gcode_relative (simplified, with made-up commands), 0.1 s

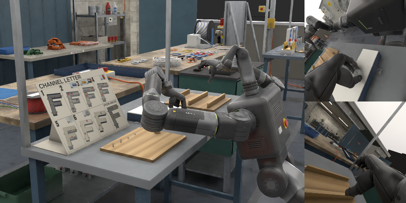R 481 -396 160, 60 -22 -77, 72 -26 64, 86, tips 15 -4 124, 21 98 125, 4 97 125, -13 98 122, -27 94 107. L 433 59 47, -2 -3 -100, 58 81 -4, 17, tips 20 -30 124, 24 -64 125, 3 -60 125, -10 -43 56, -22 -42 51. Base. Camera -294 1635 566, 46 -85 -25, -88 -48 1

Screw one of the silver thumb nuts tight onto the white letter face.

T2 G91 G1 X0.3 Y0.3 Z1.3 A0.0 B0.0 C0.0 S17.4
T2 M100 (thumb) -0.3 1.7 0.2
T2 M100 (index) 1.0 -1.3 -0.1
T2 M100 (middle) -0.6 -1.0 0.1
